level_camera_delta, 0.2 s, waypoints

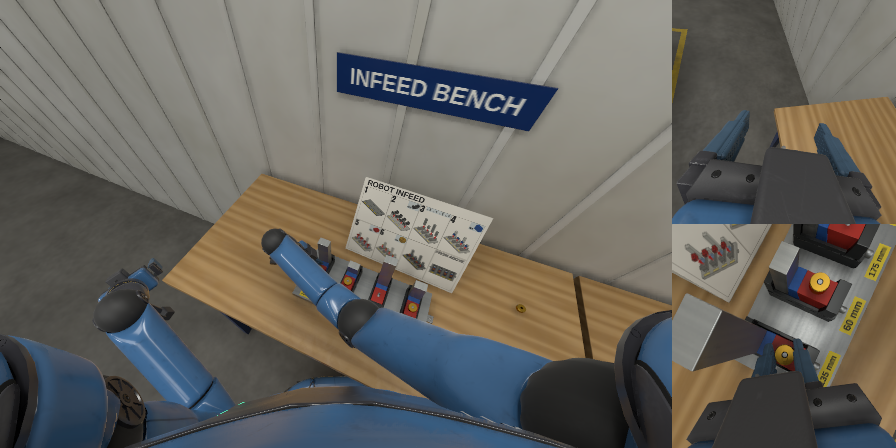R -60 767 395, 49 87 9, 19 -1 -98, 27. L -517 586 275, -56 60 57, 68 -5 73, 94. Base. Camera 851, 0 79 61, 100 0 0

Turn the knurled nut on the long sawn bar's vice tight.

R499499500500531500515 L500500501 B500500500
